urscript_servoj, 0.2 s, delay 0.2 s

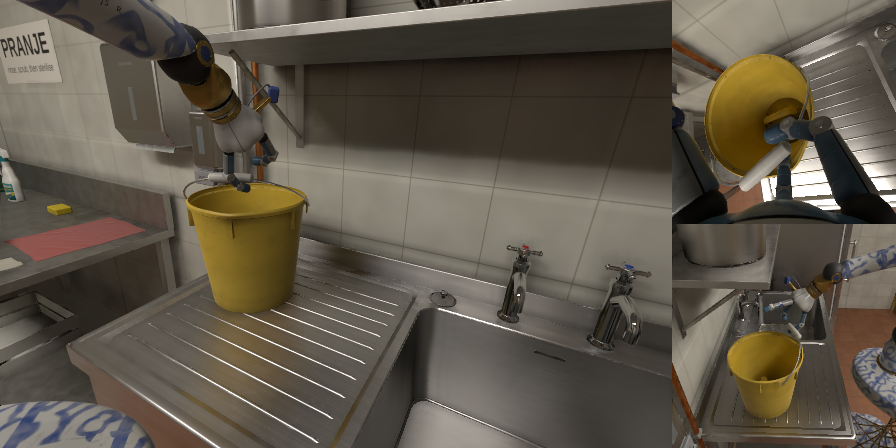R joints -56 1 -5 105 -1 29 148, 397 421 1246, 45 55 -71, 5 -80 -59, 106, tips 0 -112 126, -13 -7 122, -50 29 146. Torso joints 579. Camera 344 -239 1356, 28 90 -33, 96 -29 3
servoj([-0.9831, 0.0110, -0.0827, 1.8303, -0.0176, 0.5131, 2.5918])
rq_move(64)
set_thumb([0.000, -0.112, 0.126])
set_index([-0.013, -0.007, 0.122])
set_middle([-0.050, 0.029, 0.146])
set_torso([0.579])

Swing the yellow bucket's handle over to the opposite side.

servoj([-0.9605, -0.0508, -0.0923, 2.0242, -0.0085, 0.3745, 2.6714])
rq_move(63)
set_thumb([0.000, -0.112, 0.127])
set_index([-0.012, -0.007, 0.122])
set_middle([-0.051, 0.029, 0.147])
